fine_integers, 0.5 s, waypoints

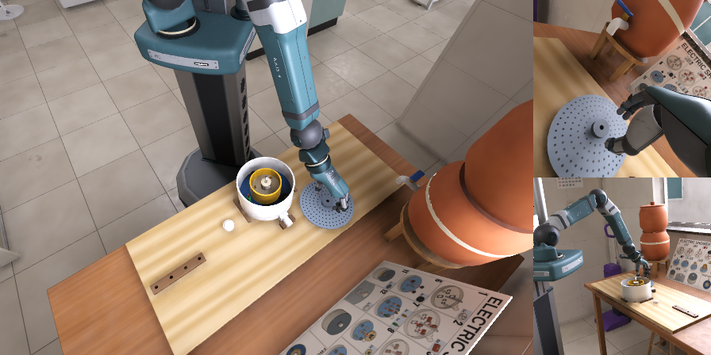R 365 530 83, 0 0 -100, 52 85 0, 47, tips 15 16 124, 24 78 125, 6 78 125. Base. Camera 732 419 748, -51 -10 -86, -23 97 2
36518,53020,8296,-8500,-30225,56,4749,1480,1571,12413,2360,7807,12527,614,7833,12490,0,0,0

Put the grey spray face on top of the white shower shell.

35653,53454,6386,-8340,-30272,50,4819,1461,1510,12414,2358,7834,12527,610,7852,12485,1,1,0
